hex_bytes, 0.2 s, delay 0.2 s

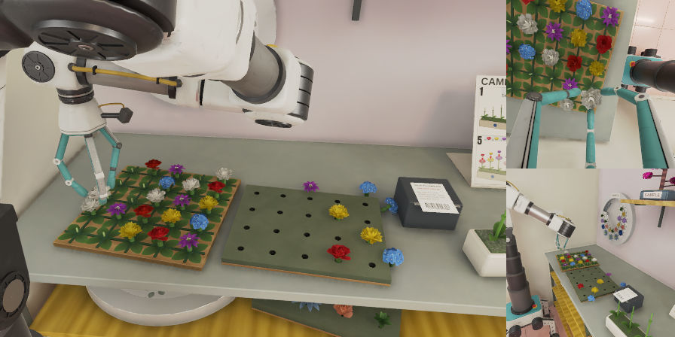R -314 470 679, 0 100 0, -48 0 -88, 46, tips 0 -29 199, 25 15 200, -25 15 199. Base. Camera 604, 0 52 86, 100 -1 0

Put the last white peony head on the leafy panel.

7FB80B801800800800C0D800800800800800800800800800800800800
